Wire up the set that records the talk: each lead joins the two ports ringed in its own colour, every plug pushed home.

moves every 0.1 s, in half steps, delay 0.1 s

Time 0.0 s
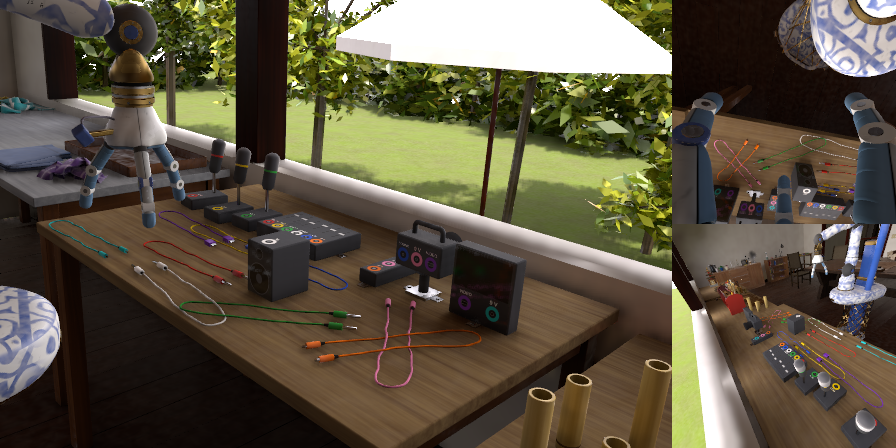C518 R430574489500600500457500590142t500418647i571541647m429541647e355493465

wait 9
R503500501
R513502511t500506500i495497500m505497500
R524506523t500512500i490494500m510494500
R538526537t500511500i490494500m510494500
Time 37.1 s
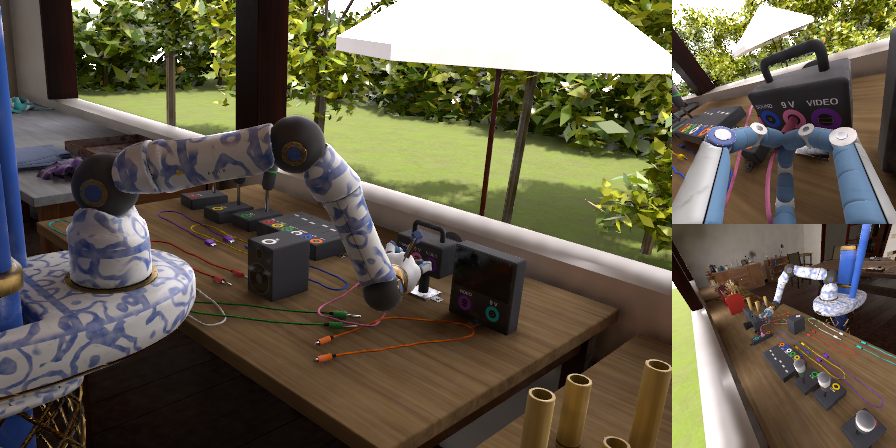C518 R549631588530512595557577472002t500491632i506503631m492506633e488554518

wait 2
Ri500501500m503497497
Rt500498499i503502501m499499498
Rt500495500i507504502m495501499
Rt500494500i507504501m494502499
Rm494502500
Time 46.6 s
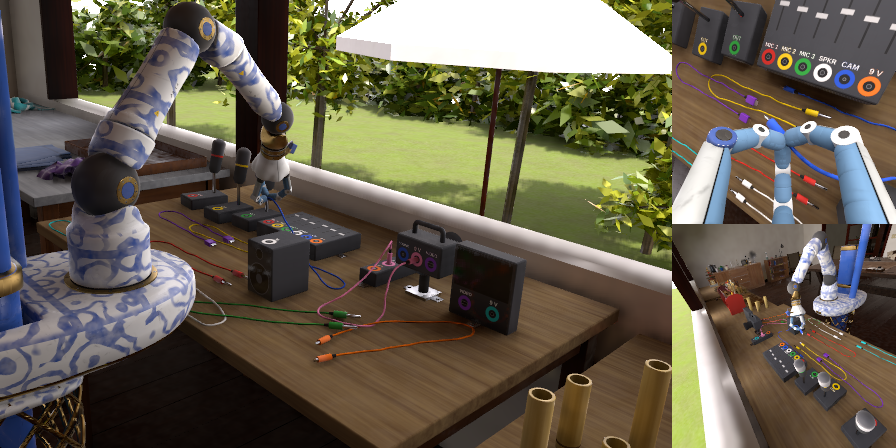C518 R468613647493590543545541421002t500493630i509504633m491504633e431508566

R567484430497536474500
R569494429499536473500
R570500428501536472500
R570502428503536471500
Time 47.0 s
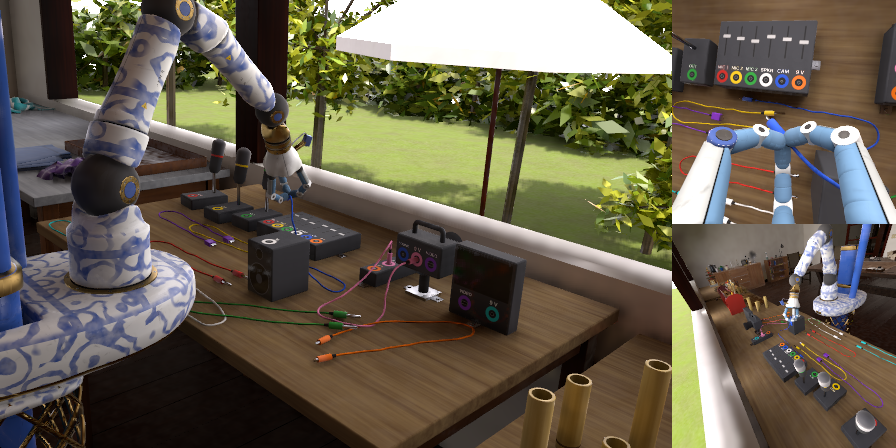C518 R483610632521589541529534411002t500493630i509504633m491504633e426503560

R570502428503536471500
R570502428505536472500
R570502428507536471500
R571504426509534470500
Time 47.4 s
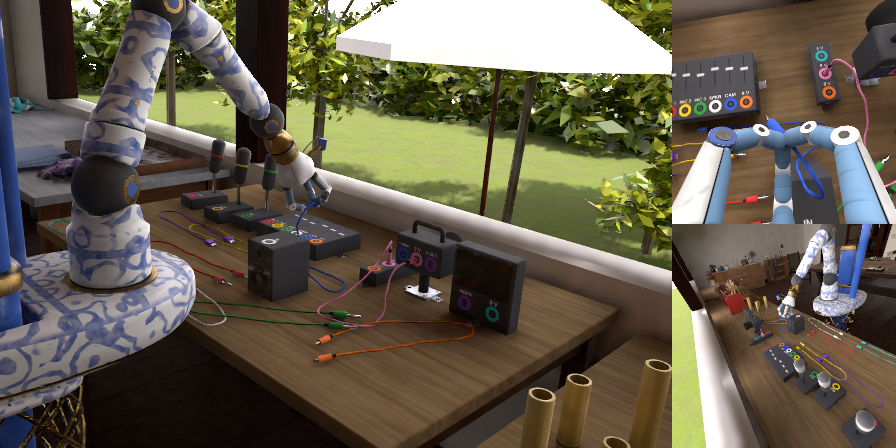C518 R500610616549580535511534407002t500493630i509504633m491504633e424502559

R572510427509532470500
R572514427510530472500
R568526432511528474500
R565538436510524476500e556540533
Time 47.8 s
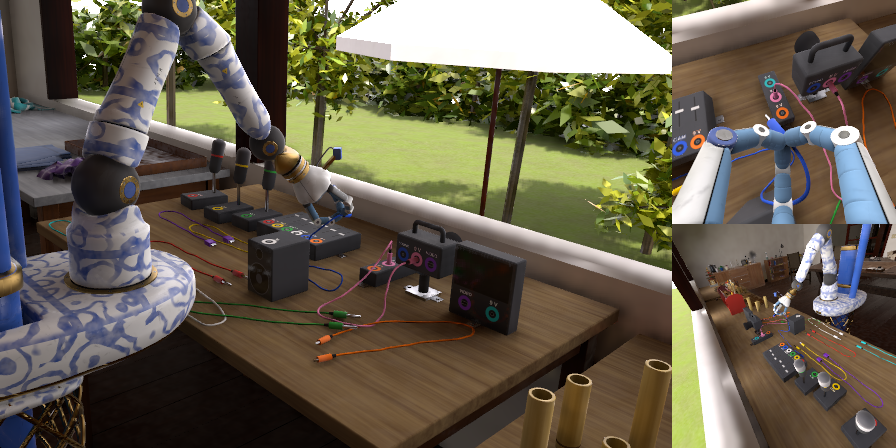C518 R516611600572564527497541409002t500493630i509504633m491504633e433505561

R557556445509520479500
R546570459509518479500
R546570475508514485500
R544560493506510490500
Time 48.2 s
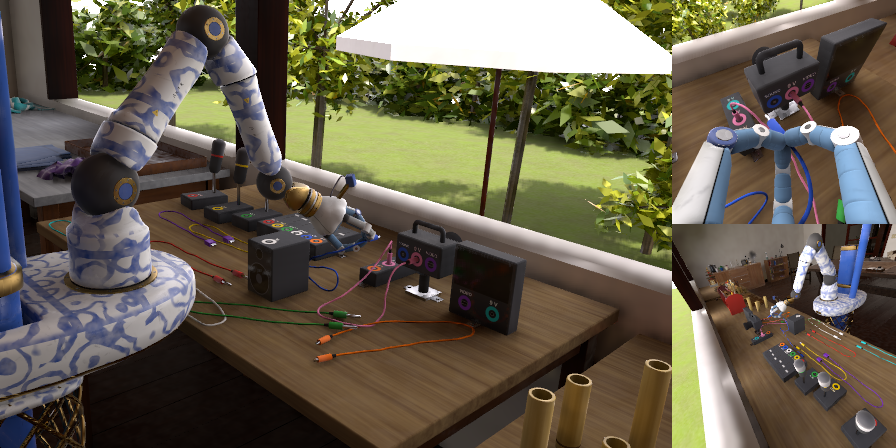C518 R529624589584550519490549413002t500493630i509504633m491504633e447519571

R537538505503506494500
R528518514
R515506510
R505500504
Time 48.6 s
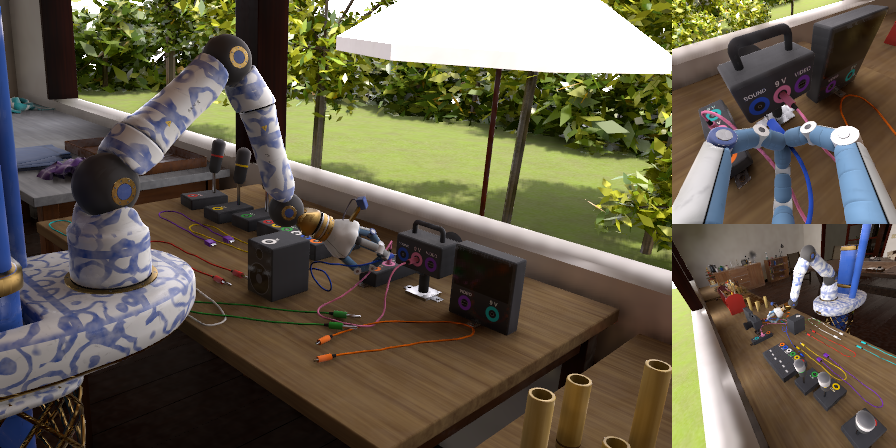C518 R537631591587547517489551415002t500493630i509504633m491504633e452527575

hold
hold
hold
hold
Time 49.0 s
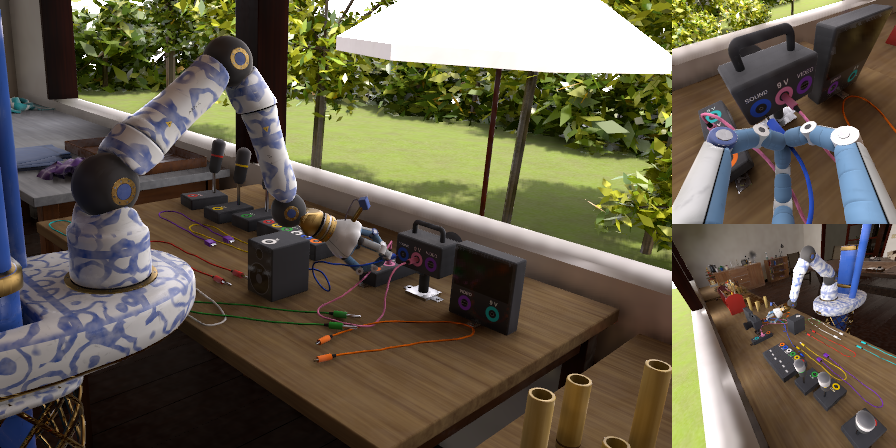C518 R537631591587547517489551415002t500493630i509504633m491504633e452527575

hold
hold
hold
hold
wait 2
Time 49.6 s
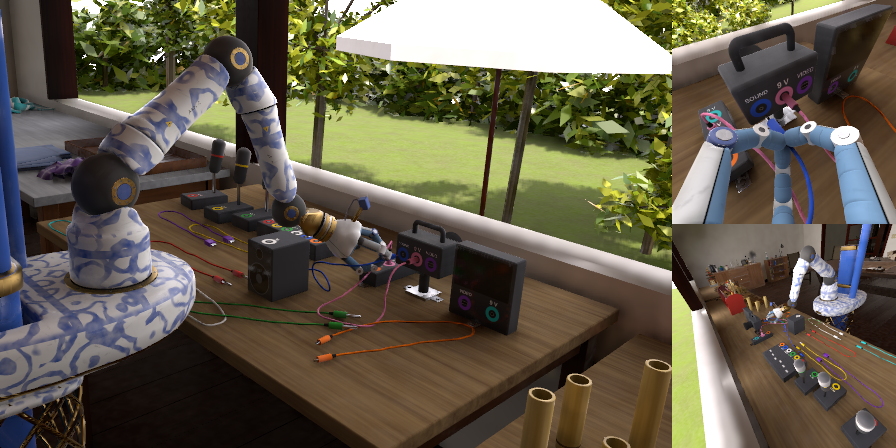C518 R537631591587547517489551415002t500493630i509504633m491504633e452527575

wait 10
R503500501500502500500
R505502504498504501500
R504502507498504501500
R505500504498504501500
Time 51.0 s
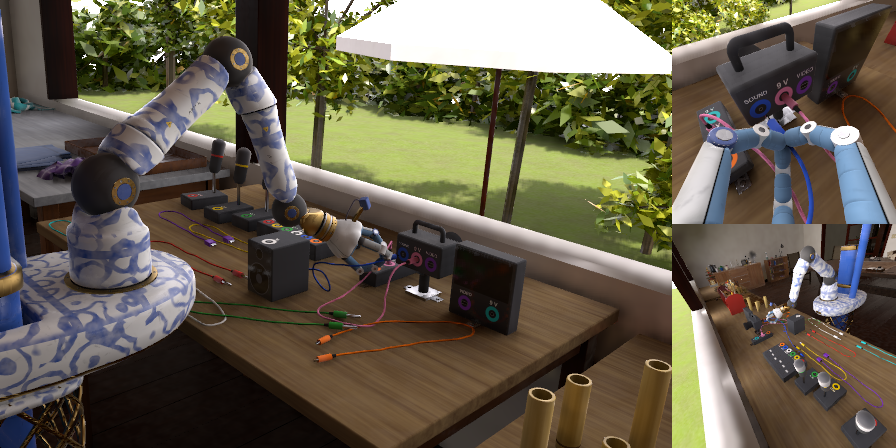C518 R537632592587547515487551415002t500493630i509504633m491504633e451527576

R503500501
hold
hold
hold
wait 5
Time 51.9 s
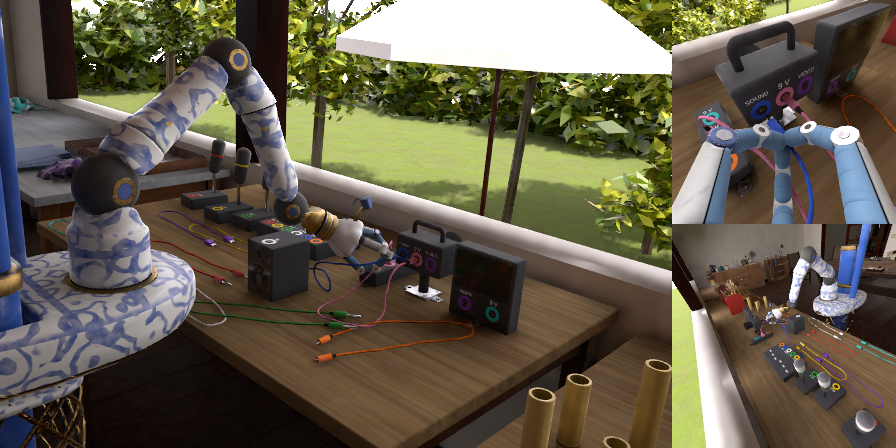C518 R538632592587548514486550414002t500493630i509504633m491504633e451527576

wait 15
R502498504
R506496506
R508496507
R506498506
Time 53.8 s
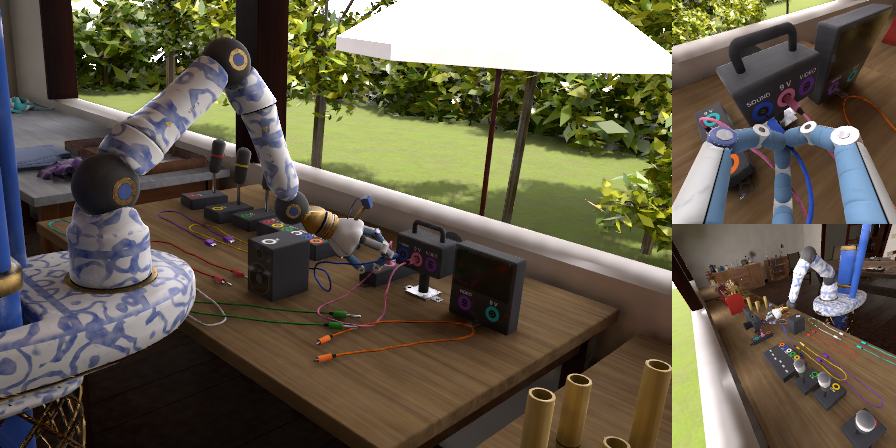C518 R539631593587548514486550414002t500493630i509504633m491504633e451527576

R504500503
R504502503
R504504503
R504504503
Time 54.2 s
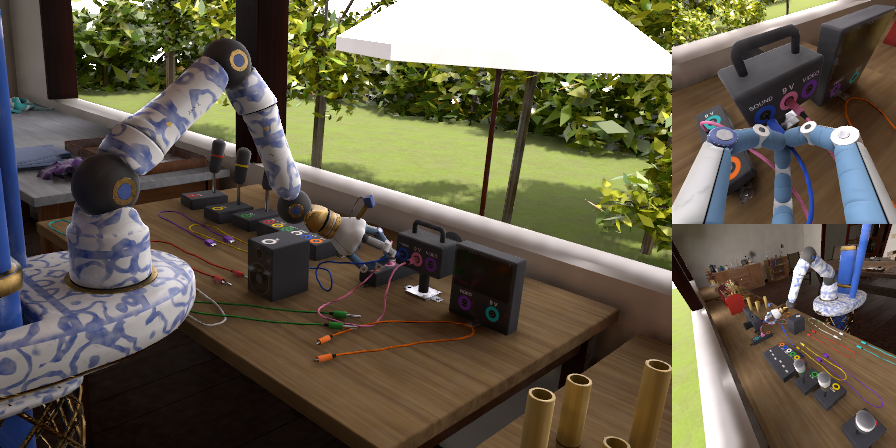C518 R540632594587548514486550414002t500493630i509504633m491504633e451528577

R504502503
R504498503
R506496506t500503499i489495493m510496493
R506498508t500502500i491496494m509496494
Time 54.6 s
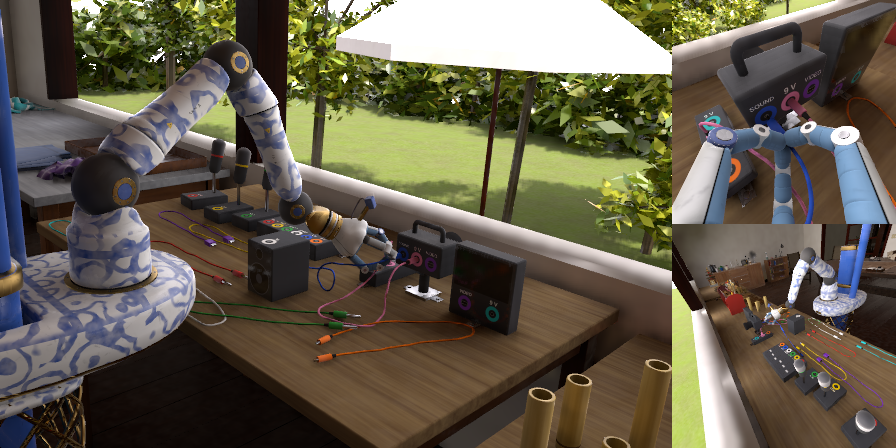C518 R540632594587548514486550415002t500494629i509504633m491504633e451529577

R506500506t500502499i490495493m510496493
Rt500503498i489494492m511495492
R504500503t500504498i488494491m512494491
hold
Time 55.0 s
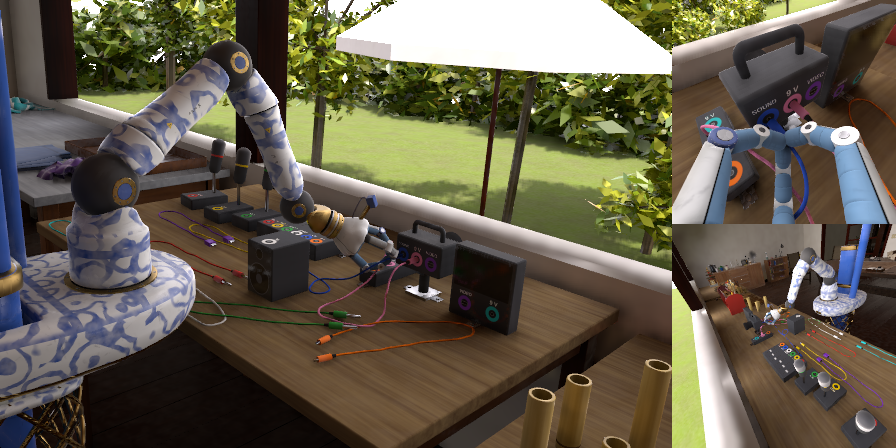C518 R541632595587548514486550415002t500494630i509504633m491504633e452529577

hold
R503500501503496496500
R503500501505490493500
R504502500509486491500e522512490
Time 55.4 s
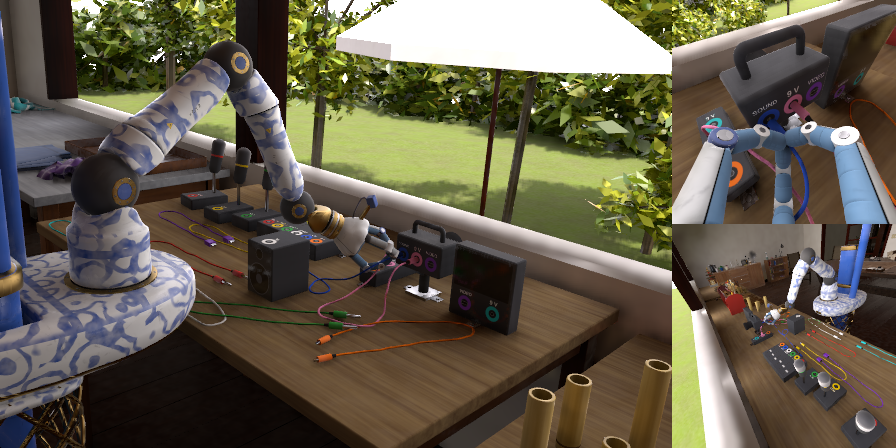C518 R541632595587546516489551415002t500494630i509504633m491504633e453529576

R504504500512484489500
R504502500512484489500
R505502502509486491500
R510502506505490493500
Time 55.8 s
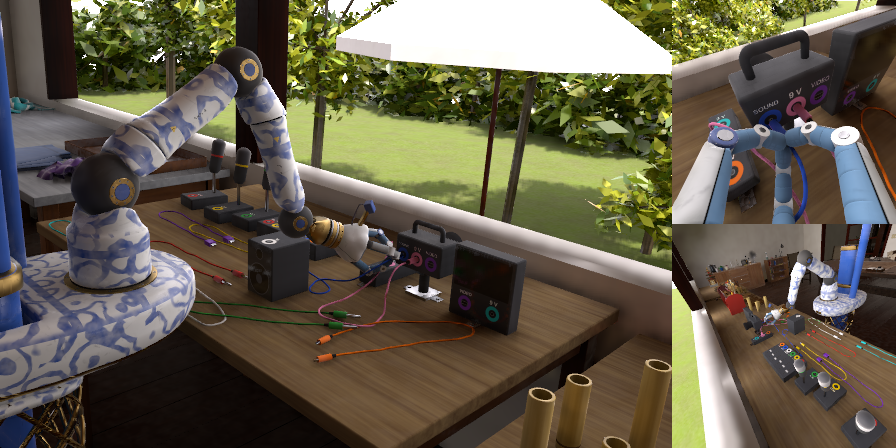C518 R542632595588538529502558419002t500494630i509504633m491504633e459533574

R516500512504494495500
R519500519
R524500523
R529500528
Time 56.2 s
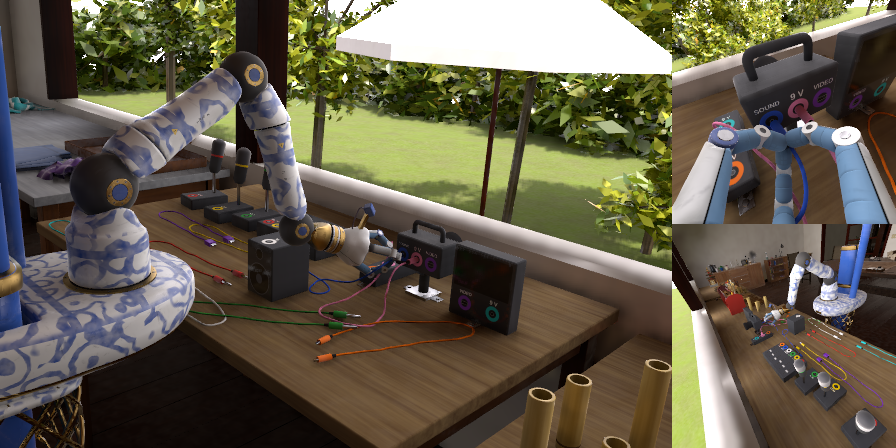C518 R542632595588535532506560420002t500495628i509506632m490506632e460534573

R532500530t500501500i489493494m511493494
R532500530t500498503i492494498m508495498
R530500527t500497504i493494499m507495499
R523500522
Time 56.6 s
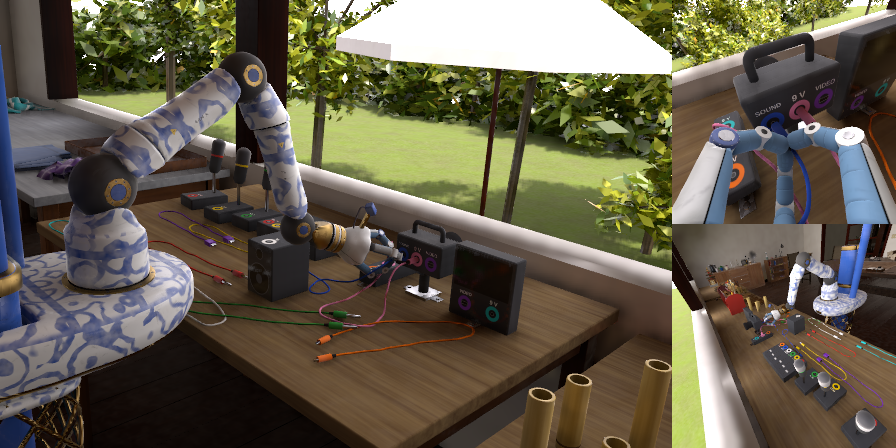C518 R543632596588535532505559420004t500496627i509508630m490508630e460534573

R517500516
R511502508
R507502505
R507502505
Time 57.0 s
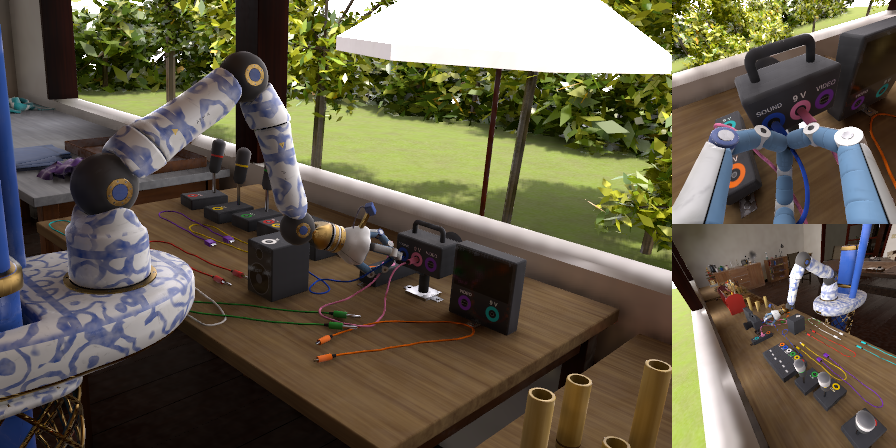C518 R542632596588535533506560420003t500494629i509506632m490506631e460534573

hold
Rt500500501i493495496m508496496
hold
Rt500502499i491495495m509495495
R512500510
R514500513i490494494m510494494
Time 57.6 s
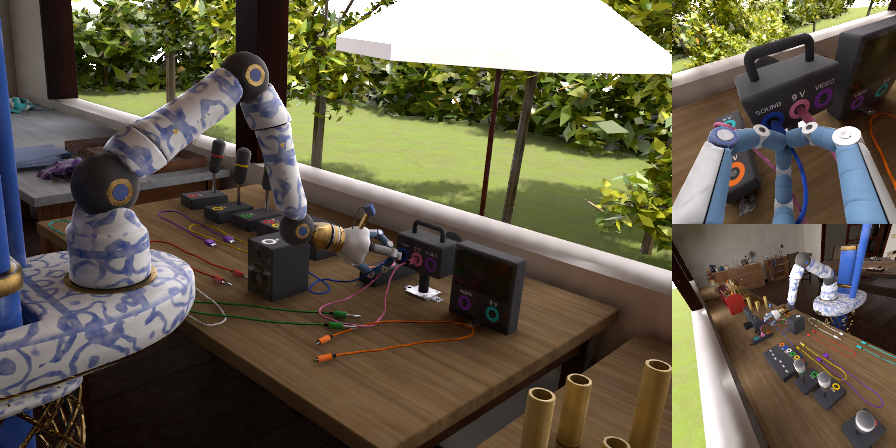C518 R542632595588535533506560420003t500494630i509505632m490505632e460534573

R519500519
R526500523t500501500i492495496m508496496
R528500523t500500501i493496497m507497497e500510509
R529500525
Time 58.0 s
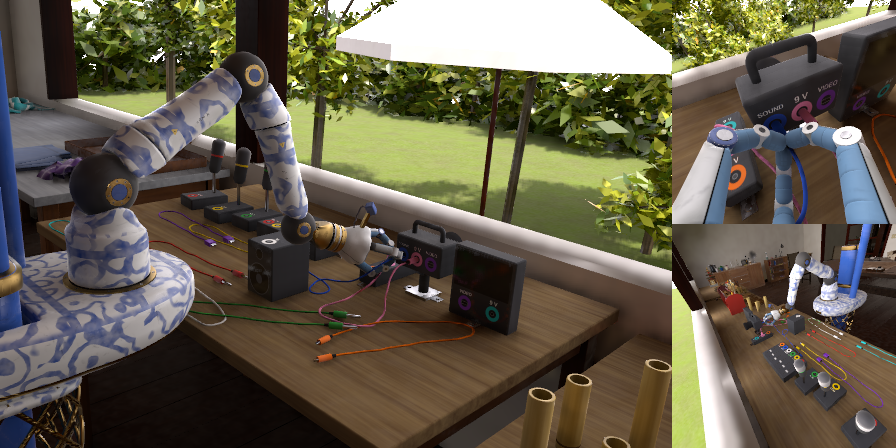C518 R543632597588535532506560420003t500494629i509506631m490506631e460534574

hold
hold
R521502514
R514502509
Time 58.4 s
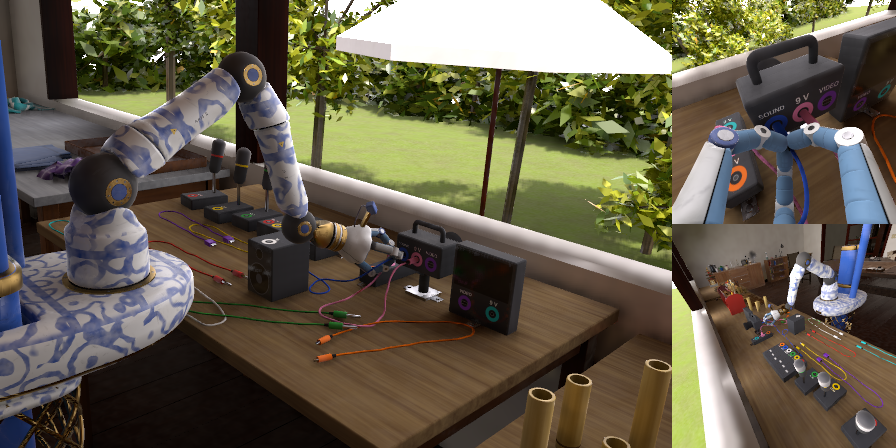C518 R543632597588535532506560420003t500495628i509507631m490507631e460534574

R508502502
R504502500
R503502501
hold
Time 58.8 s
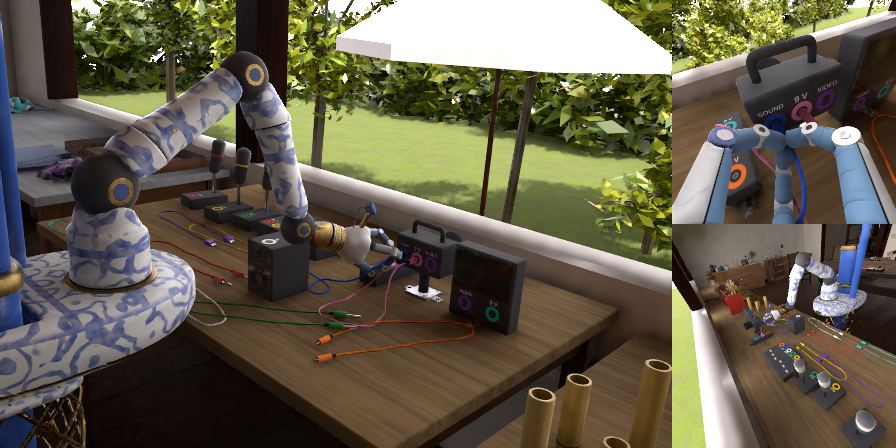C518 R543632596588535533506560420003t500493630i508505632m490505632e460534574

Rt500501500i493496496m508496496
hold
Rt500502499i491495495m509496495
R502500499t500503498i491495494m510496494
R498500496t500502499i492496495m508496495
R494500494t500501500i493497496m508497496
R491500491t500500501i495498497m505499497
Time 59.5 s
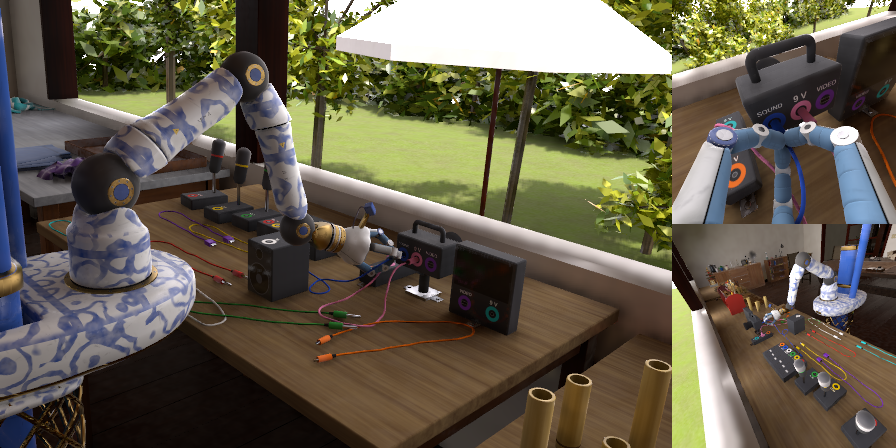C518 R542632596588534533507560420002t500493631i508503633m490503633e460533573

Rm506499497
Rt500501500
Ri495499497
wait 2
Rt500500499i496499497m504500497
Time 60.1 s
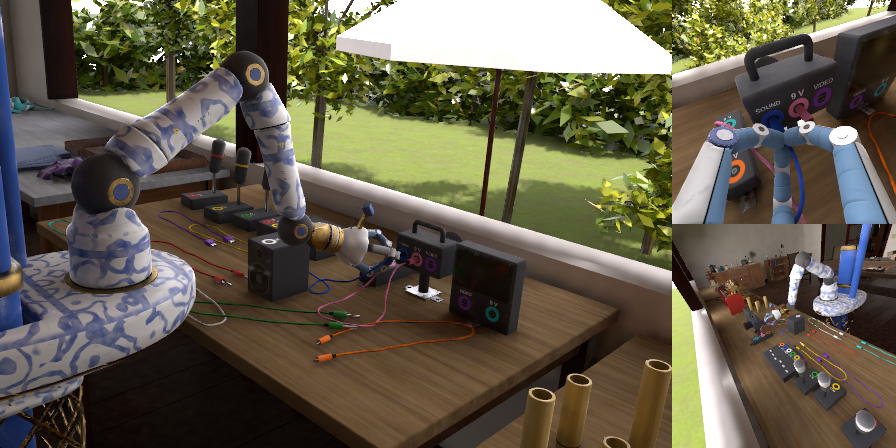C518 R541632595588534533507560420002t500492631i508503633m491503633e460533573

Rt500497500i500502498m501502498
Rt500493501i504504499m497504499
Rt500492502i505505500m495505500
Ri506504500m495505500
Rt500498500i503502500
Rm499501500
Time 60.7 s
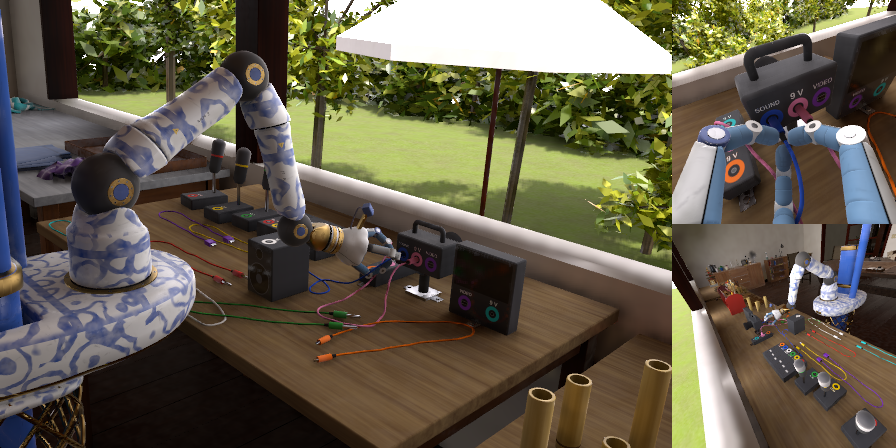C518 R541632595588534533507560420015t500484633i513508632m487508632e460533573

hold
R495498496
R487498489
R480500484
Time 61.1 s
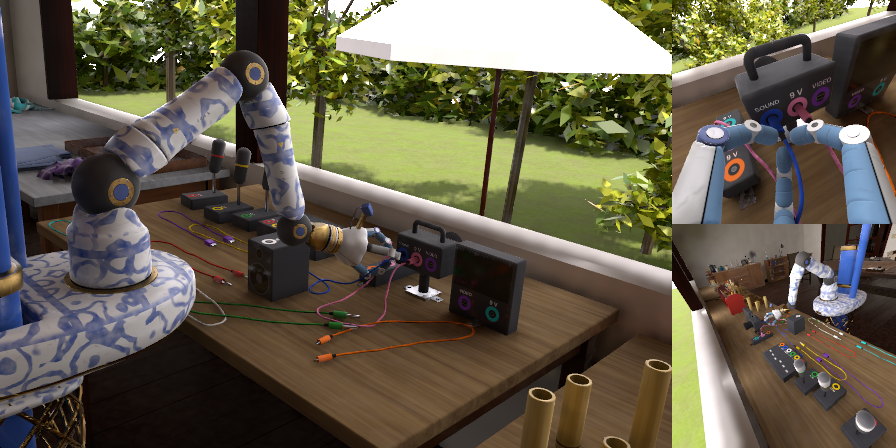C518 R540632593588535533506560420016t500484632i514508632m486508632e460533573

R479500482
R480490484t500494500i505503500m495503500
R483472489m494503500
R479450491e468454487
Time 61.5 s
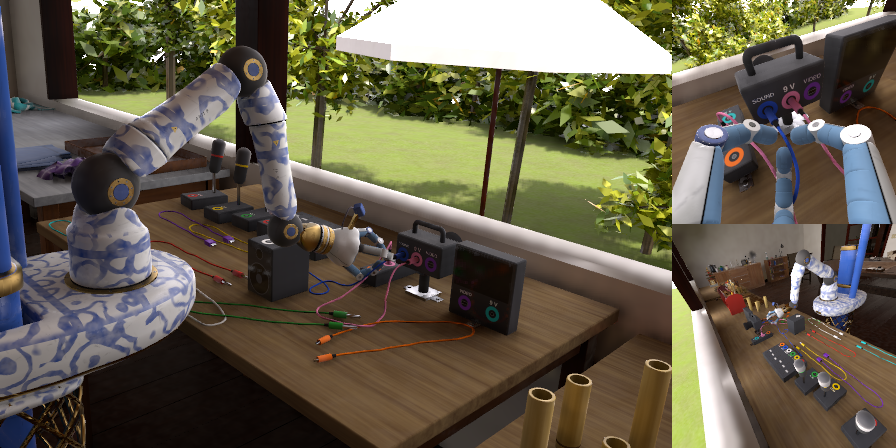C518 R536629590588534533507560420024t500480633i517510632m483510632e458529571

R473430487m498501500
R466424479494500501500
R462434468481498503500m501500500
R464454463467492506500
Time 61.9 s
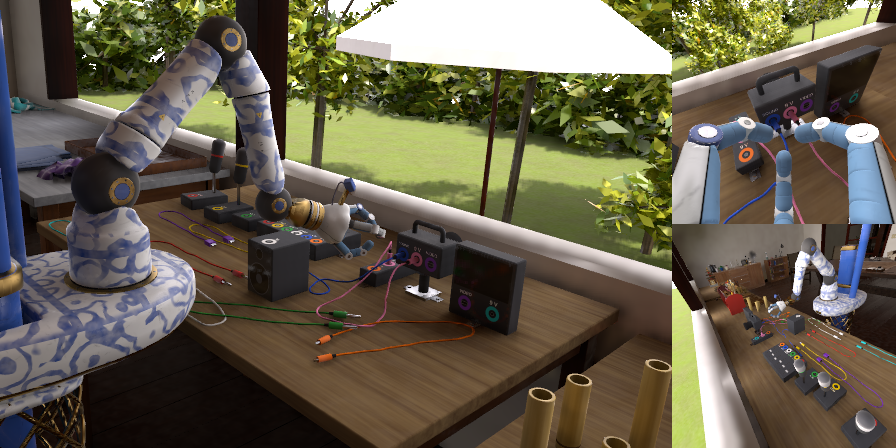C518 R528614585587538532507554416028t500478632i519511632m481511632e446513563

R472478461456488510500
R477494462448484514500
R483502464447482515500
R485508467448478517500
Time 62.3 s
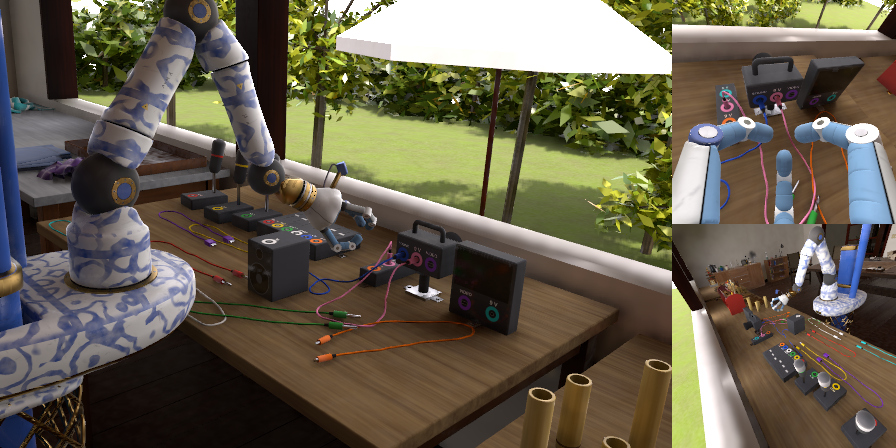C518 R522612577580555524515521403028t500478632i519511632m481511632e436504556

R488512470449476518500
R491512471449474518500
R491514475451472519500
R492514477455470522500
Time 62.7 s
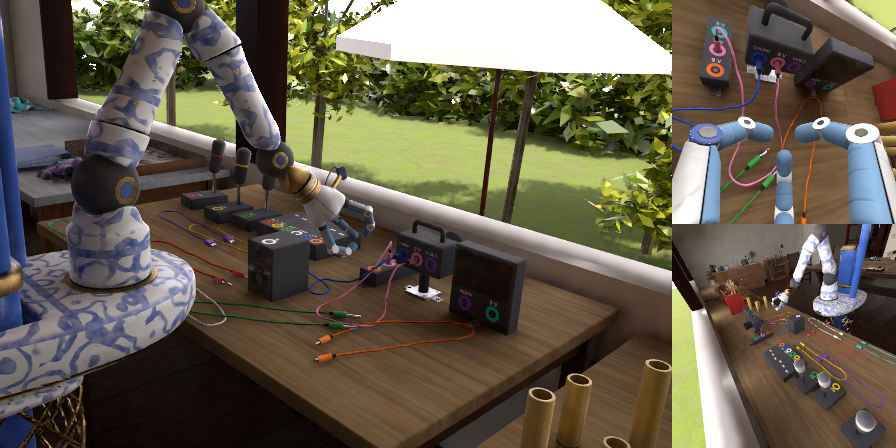C518 R520615570567573514535486407028t500478632i519511632m481511632e432502554

R491514475458468523500
R493514474459468524500
R494516476460466526500
R492516477462462527500
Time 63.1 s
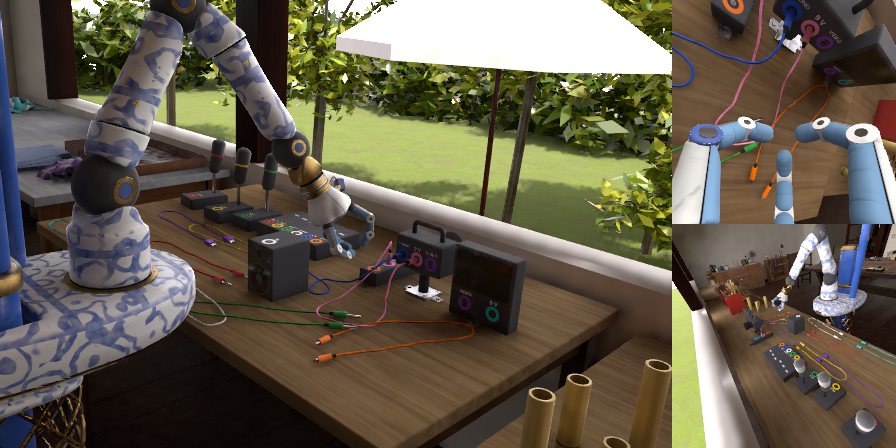C518 R517619564550587503561468427028t500478632i519511632m481511632e435502552

R492514477465462528500
R492514477468462529500
R493516479471460531500
R493516479474460532500
